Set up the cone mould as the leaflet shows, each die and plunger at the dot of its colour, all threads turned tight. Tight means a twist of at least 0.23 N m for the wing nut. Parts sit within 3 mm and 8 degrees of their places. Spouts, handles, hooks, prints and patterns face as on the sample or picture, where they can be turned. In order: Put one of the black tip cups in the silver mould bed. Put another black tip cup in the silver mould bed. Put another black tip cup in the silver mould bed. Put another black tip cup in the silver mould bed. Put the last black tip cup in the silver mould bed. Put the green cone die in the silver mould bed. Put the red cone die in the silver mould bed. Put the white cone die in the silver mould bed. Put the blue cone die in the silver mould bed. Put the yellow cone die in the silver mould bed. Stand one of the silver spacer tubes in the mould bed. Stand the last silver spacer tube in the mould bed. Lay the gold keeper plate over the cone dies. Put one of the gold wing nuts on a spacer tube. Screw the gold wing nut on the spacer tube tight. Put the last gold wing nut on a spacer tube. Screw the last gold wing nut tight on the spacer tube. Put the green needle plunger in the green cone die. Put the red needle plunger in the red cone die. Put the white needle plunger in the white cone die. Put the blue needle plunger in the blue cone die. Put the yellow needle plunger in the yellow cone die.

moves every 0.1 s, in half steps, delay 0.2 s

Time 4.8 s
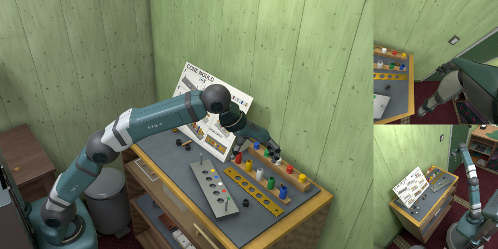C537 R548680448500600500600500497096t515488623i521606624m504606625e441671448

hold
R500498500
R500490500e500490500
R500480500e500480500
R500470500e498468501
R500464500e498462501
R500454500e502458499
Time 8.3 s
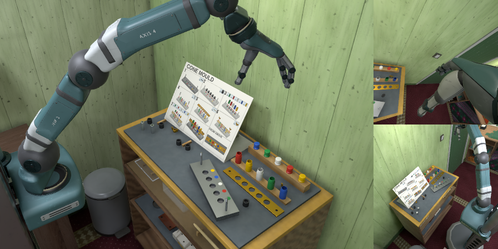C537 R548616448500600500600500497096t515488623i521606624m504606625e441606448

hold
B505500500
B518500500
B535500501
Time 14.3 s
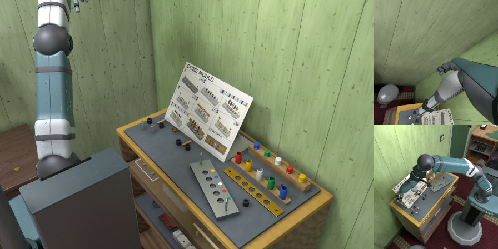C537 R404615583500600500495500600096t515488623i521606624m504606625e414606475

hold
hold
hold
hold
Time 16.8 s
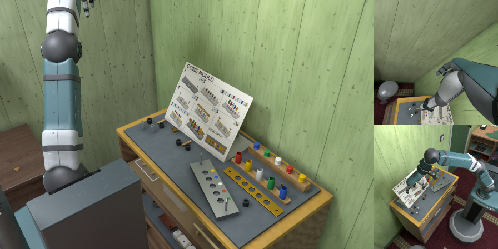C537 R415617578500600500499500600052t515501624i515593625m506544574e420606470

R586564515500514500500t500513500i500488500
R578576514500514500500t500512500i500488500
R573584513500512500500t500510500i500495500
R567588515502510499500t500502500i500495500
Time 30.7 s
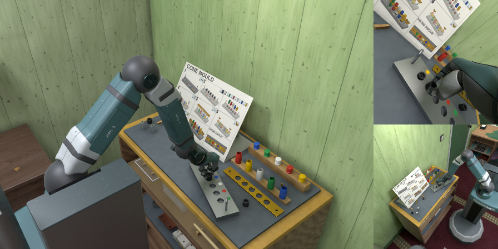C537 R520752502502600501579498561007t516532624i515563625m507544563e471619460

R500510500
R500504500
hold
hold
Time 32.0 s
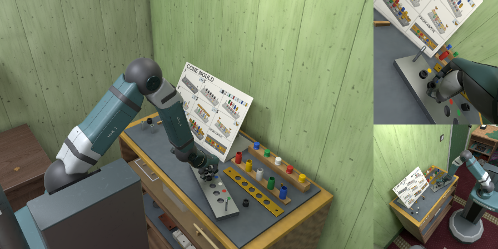C537 R520755502502600501579498561015t515527624i515570625m507544565e472621461

R500472500t500501500m500500505
R500480500t500502500m500500502
Rm500500502
hold
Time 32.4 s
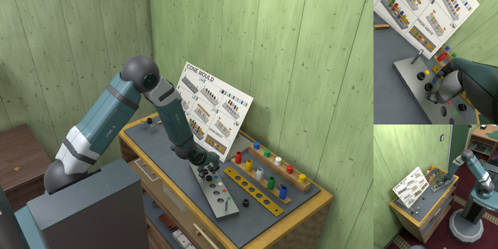C537 R520750502502600501579497561021t515522624i515571625m506543573e470617459

hold
Rt500499500i500502500m500500501
Rt499492502i501511502m499501510
Rt499480502i502519502m498515535
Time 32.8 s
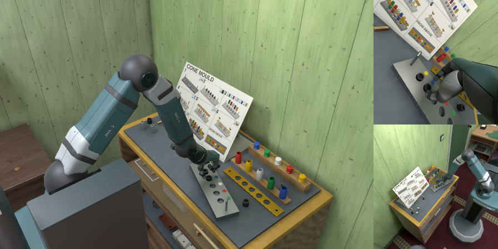C537 R520750502502600501579498561020t515522624i515571625m506543574e470617459

Rt500472499i505528499m499537547
Rt501474497i507524497m499558539
Ri506516497m502544518
Rm502527502
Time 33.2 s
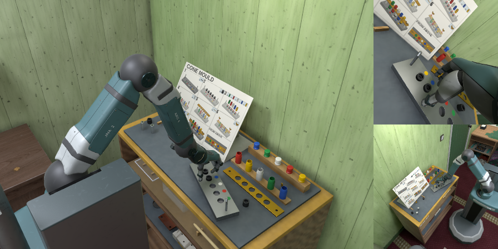C537 R520750502502600501579498561065t515500626i519595627m504565617e470617459

Rt500497499m502512499
hold
Rm500504500
hold
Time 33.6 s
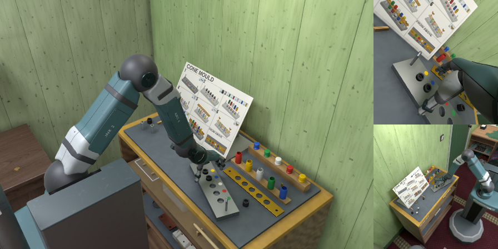C537 R520750502502600501579498561096t515488623i523605624m507605625e470617459

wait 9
R515490487500504500500t500515502i500490501m500491500
R533482471500510500500t500517502i500488501m500488500
R556482451501516502500t500515501i501488500m500488500
R574490435499520503500t499510500i501490500m500488500
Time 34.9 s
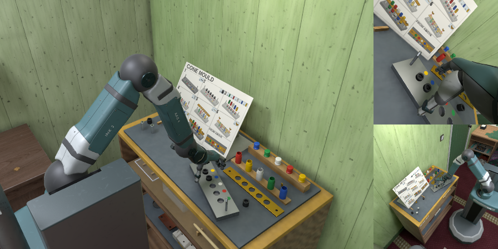C537 R522749500502600501580498560091t516495624i523599626m506601625e470616457

R584500426499524503500t499510500i500489500m500488500
R587506423500524500500t500511500i500488500m500488500
R585510423500522500500t500510500i500489500m500488500
R578516428498520501500t500509500i500488500m500488500
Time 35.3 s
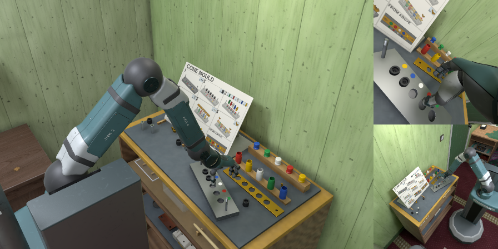C537 R536747488501600501588499547060t515510625i524585626m506586625e476618450

R562522443498514501500t500507500i500495500m500495500
R540524460500510500500t500502500i500495500m500495500
R521516479i500499500m500499500
Rt500504499i500496499m500496499
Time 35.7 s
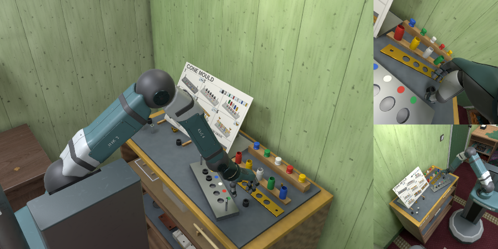C537 R551751475500600500593500536039t515520625i524574626m506574625e483623445

Rt500501500i500499500m500499500
R499500498t500506499i500497500m500497500
Rt500501500i500501500m500500501
Rt500499500
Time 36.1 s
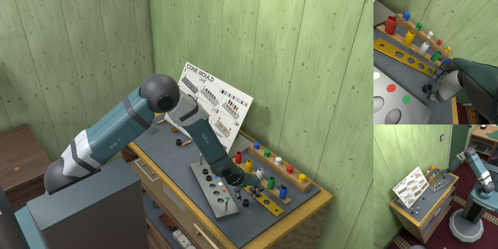C537 R552752474500600500594500534032t515524624i524570625m506571625e484624445

Rt500498500m500501500
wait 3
R500510500
R500520500t500505500i500496500m500495500
R500526500
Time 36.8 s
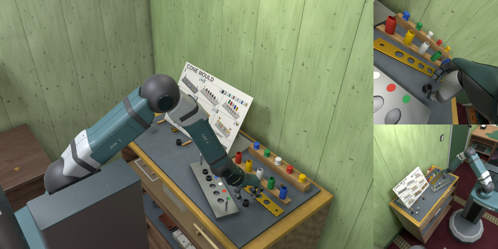C537 R552753474500600500594500534034t515522624i524572625m506572625e484624445

R500522500i500496500m500495500
R497514499500500500500t500504500i500496500m500494500
Rt500504500i500496500m500495500
R500500500t500504500i500496500m500494500
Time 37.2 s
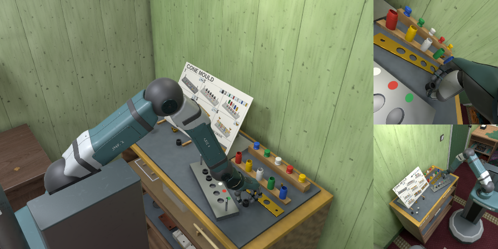C537 R552757474500600500594500534024t515527624i524567625m506566626e486627446

Rt500504500i500496500m500494500
R500500500t500499500i500496500m500499499
R497498499i500496500m500500499
R494482500t500504499i500499500m500497499
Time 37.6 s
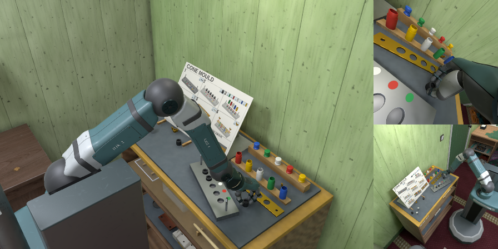C537 R552757474500600500594500534017t515529625i524562625m506561626e486627446

R485464500t501511497i499498499m500494498
R459454502500496500500t501512497
R430458503500494500500t501512497i499496499m500494498
R412474506500492500500i499495498
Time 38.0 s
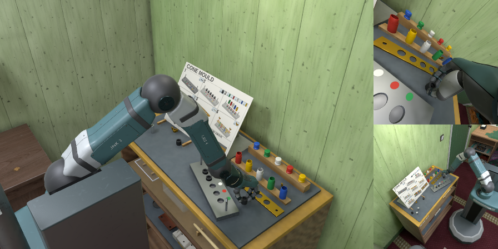C537 R548751474500600500594500535016t516531624i524562625m507560625e482622445

R412492506501492502500t501512497i499494498m499492497
R432510504499494503500t501514496i499493498
R457518503t500512497i499495499
R480516502501498502500t500511497i499496499m500494497
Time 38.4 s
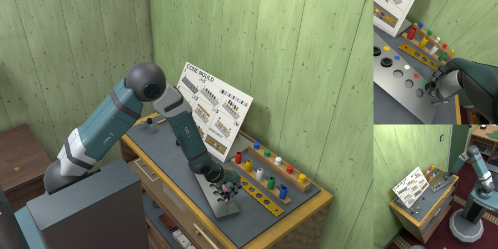C537 R532749474500600500592500540014t516531624i524562625m506559626e475615445

Rt500510497
hold
hold
R500502500499498498500
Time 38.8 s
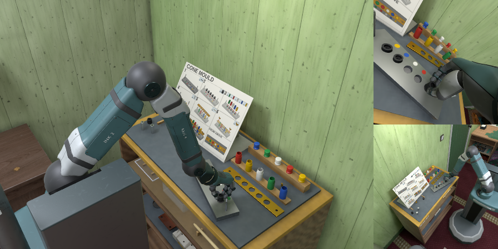C537 R529751474500600500591500540015t516531624i523562625m506560625e476616446

R500504500
R500508500501498496500
R500510500
R500512500
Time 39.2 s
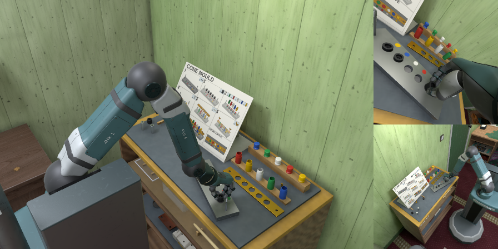C537 R529752474501600500591499541015t516531624i523562625m506560625e476617447

R500512500
R500512500
hold
hold
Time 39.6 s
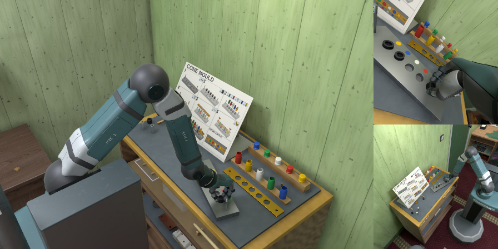C537 R529754474502600500591498542015t516531624i523562625m506560625e478619447

hold
R500502500t499505499i500498499m500497499
R500504500t500501500i500499500m500499500
Rt500498500i500502500m500502500
Rt500496500i500504500m500504500
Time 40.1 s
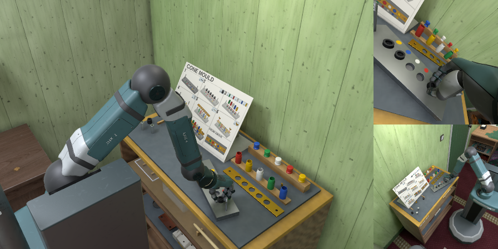C537 R529755474502600500591498542016t516530624i524562625m506560626e478619448

Rt500491500i500509500m500511499
R500500500t500497500i500502500m500504500
R500490500t500491500i500505500m500507500
R498476501
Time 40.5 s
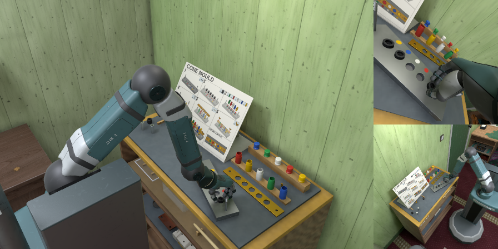C537 R529755474502600500591498541028t516525624i524569625m506568625e478619448

R495450510500498500500t500497500
R487432527500494500500
R477428553500486500500t500502500
R465438576498480501500
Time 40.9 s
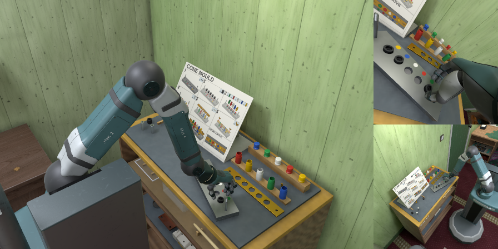C537 R528746477502600501590498543036t516521624i524571625m506572625e472613446

R458456593499476503500
R454472600501476502500
R453484605501476502500
R450492608500474500500
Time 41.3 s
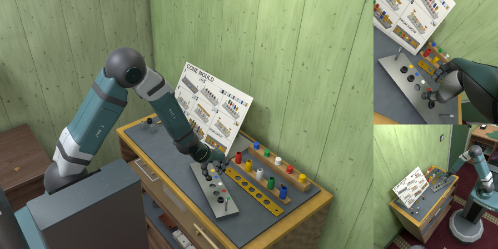C537 R520736494501600500582499557034t516522624i524571625m506572625e462607450

R450500608500476500500
R448506608501476502500
R449510606501478502500
R449516606502478499500
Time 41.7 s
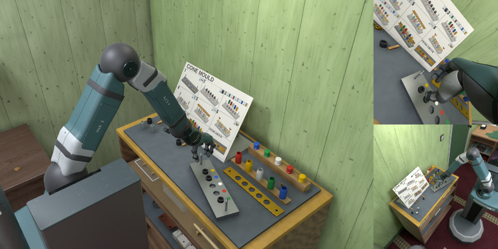C537 R511735515501600500571500570034t516522624i524571625m506572625e458609458

R449520606502478499500
R449522604500480500500
R451526603501480502500
R450532601500482500500
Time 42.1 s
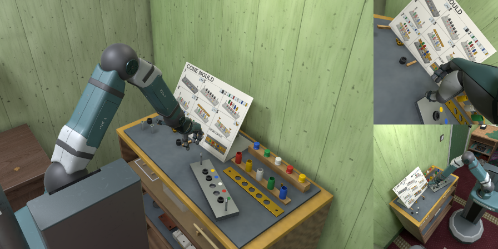C537 R501739536500600500559500581034t516522624i524571625m506572625e456615469

R453540596502484499500
R456544589502486499500
R468544565500490500500
R479540540500494500500
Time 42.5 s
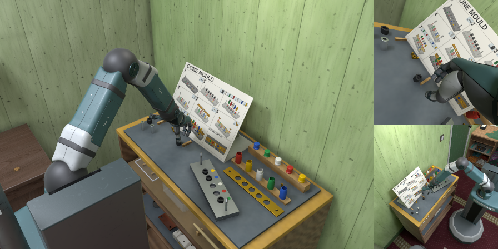C537 R492747555500600500549500587034t516522624i524571625m506572625e454625481

R489524518
hold
R498500501502500499500
hold
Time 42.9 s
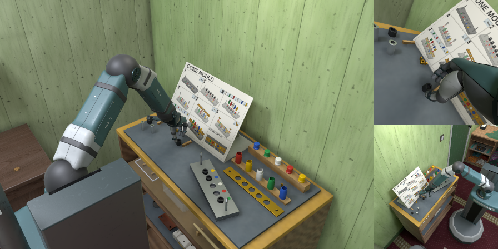C537 R489752561500600500547500589034t516522624i524571625m506572625e454630485

hold
R500512500
R499522498t499504500i500495500m500495500
R499526498
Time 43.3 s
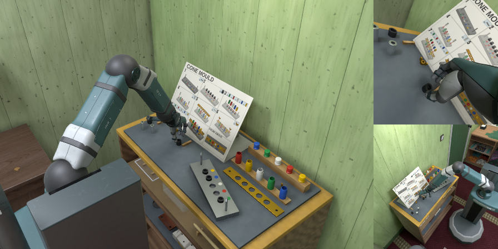C537 R489753561500600500547500589034t516522624i524571625m506572625e454631486

R500520500t500504500i500495500m500495500
R500512500t500504500i500495500m500494500
Ri500495500m500495500
R500500500t500504500i500495500m500494500
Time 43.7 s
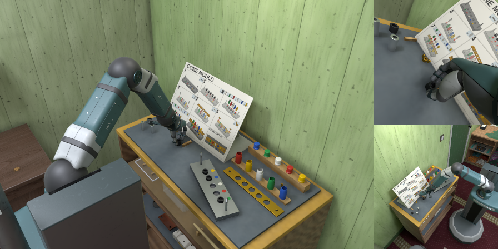C537 R489757560500600500547500589024t515527624i524565625m506566626e455633487

Rt500504500i500495500m500494500
Rt500499500i500495500m500499500
R500496500t500502500i500499500m500498499
R502478493t501509498i499497499m500496498
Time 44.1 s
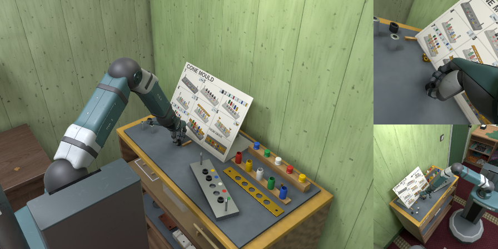C537 R489757560500600500547500589017t515529625i524561626m506561626e455634487

R507454483500502500500t501515496i499496498m500493497
R521436460500508500500t501512496m500494497
R532432435500512500500t501512497i499494498m500493497
R541438416500514500500m499492497
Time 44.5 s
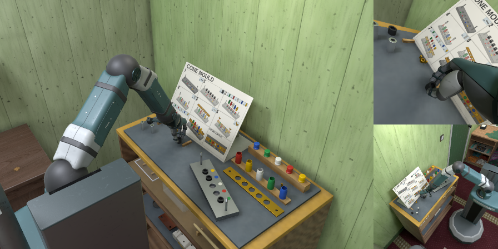C537 R491749557500600500548500587015t516530624i524560625m507561626e454627483

R547448408498516501500t501513497i499493498
R550458405498518501500t501515496m499491497
R551466402498520501500t501516495i498493498
R552474398500522500500
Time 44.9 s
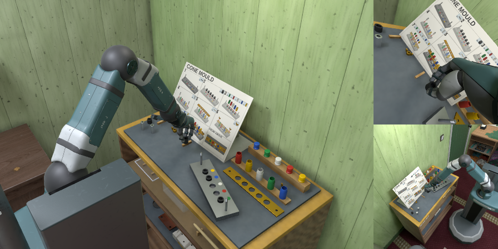C537 R499738539500600500558500581014t515530624i524559625m506560626e455615470

R553480395500522500500
R555488393498524501500
R555498395498524501500
R553512395498524501500
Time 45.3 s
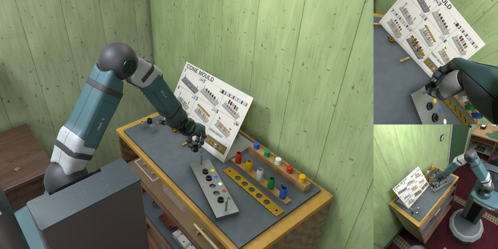C537 R510734518500600501570500571014t516531624i523560626m506560626e457609459

R552528398498524501500
R547552410500522500500
R538570427500518500500
R524570455
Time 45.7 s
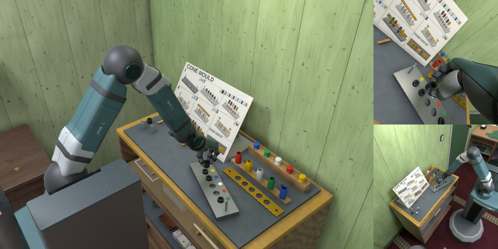C537 R520739499499600500581500558014t516531624i523560626m506560626e464610453

R512554477499504498500
R505530490
hold
R502502499
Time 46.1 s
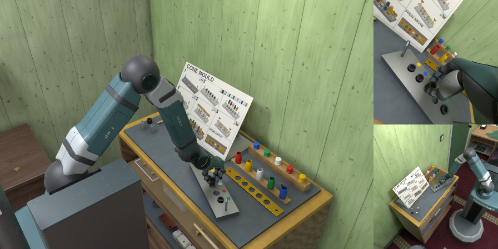C537 R523751493500600500584500554014t516531624i523560626m506560626e472617455

R500500500
hold
R499502498502502499500
R499506498504504499500
R500510500
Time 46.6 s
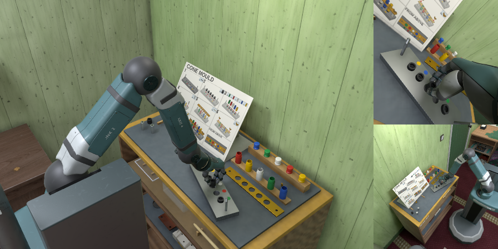C537 R523751493500600500584500554014t516531624i523560626m506560626e472617455

R500512500
R500512500t500515496i499492497
R500510500
R500508500
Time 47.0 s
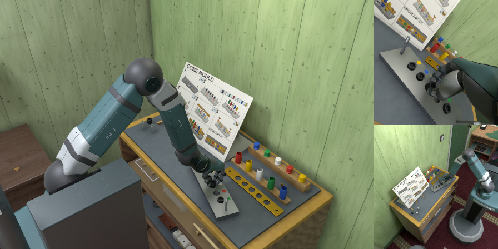C537 R523753493501600502585499553014t516531624i523560626m506560626e474619456

hold
hold
hold
R500502500t501511497i499495498m500494497
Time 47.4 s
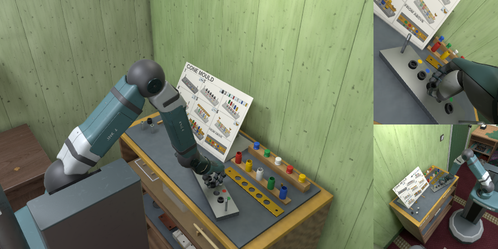C537 R523754493501600502585498553014t514530624i524559625m506560626e474620456

R500504500t500503499i500499499m500498499
Rt500499500i500501500m500501500
Rt500497500i500503500m500503500
Rt500495500i500506500m500507500
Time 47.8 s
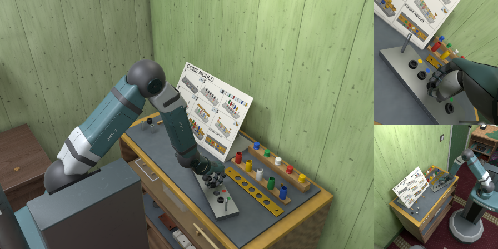C537 R523755493501600502585498553015t514530624i524560625m506560626e474620457

R500500500t501498500i500503500m500504500
R500490500t501491500i500509500m500510500
R499478503t501491500m500507499
R492454513502496499500t501496500m500505499
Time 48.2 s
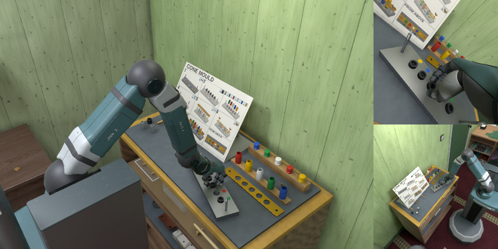C537 R523755493501600502585499553023t514527624i524564625m506565626e474620457

R483438526501492497500t500501500
R467436550500486500500
R453446571498480501500
R446460588500478500500
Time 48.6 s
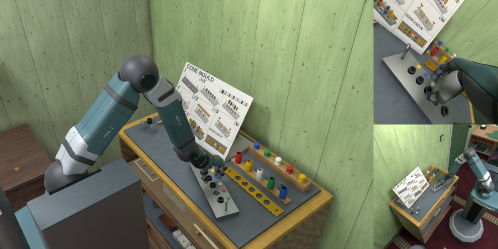C537 R521745496502600503583497556035t515521624i524571625m506572625e466612455

R443472591500476500500m501499500
R439482594500476500500
R438488597500476500500
R436494597499476503500
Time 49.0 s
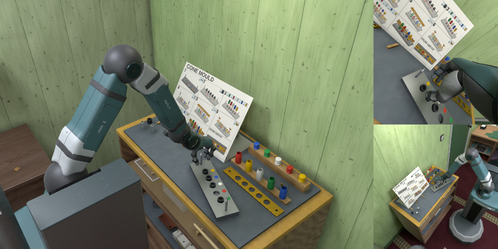C537 R510737513501600502573498569034t515522624i524571625m506572625e458609459

R438498597498476501500
R437502595500478500500
R435504596500478500500
R435508596500480500500
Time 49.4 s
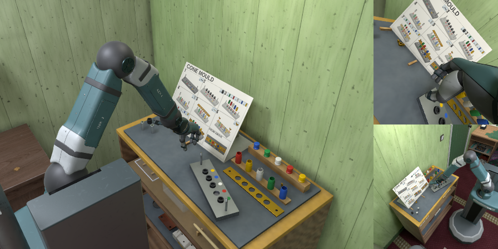C537 R499736530500600501562499579034t515522624i524571625m507571625e454611465

R435510596500480500500
R437512595500482500500
R437512595500482500500
R437514595502482499500
